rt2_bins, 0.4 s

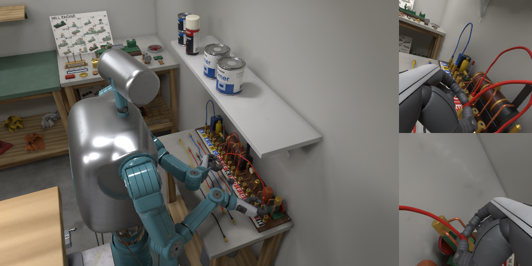R 558 -239 76, 94 14 -29, 14 -99 -4, 0, tips 17 35 106, 19 56 108, 6 45 63. L 470 12 116, 91 -1 -42, -1 -100 0, 0, tips 17 -36 107, 19 -56 108, 7 -45 63. Base. Camera -25 -841 1131, 31 70 -65, 92 -38 3

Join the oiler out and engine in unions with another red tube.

0 128 127 121 132 122 129 254 128 128 128 128 128 128 128 128 128 128 128 128 128 128 128 255 128 128 128 128 128 128 128 128 128 128 128 128
